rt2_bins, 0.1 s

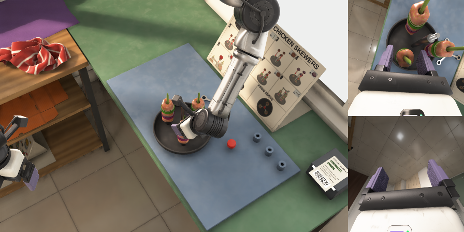R 598 19 395, 0 0 -100, 0 100 0, 94. L 243 381 144, -42 -49 -77, -76 65 0, 56. Base. Camera 917 436 1219, -54 -7 -84, -13 99 0

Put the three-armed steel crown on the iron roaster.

0 128 128 128 128 128 128 0 128 129 144 130 126 125 102 128 128 128
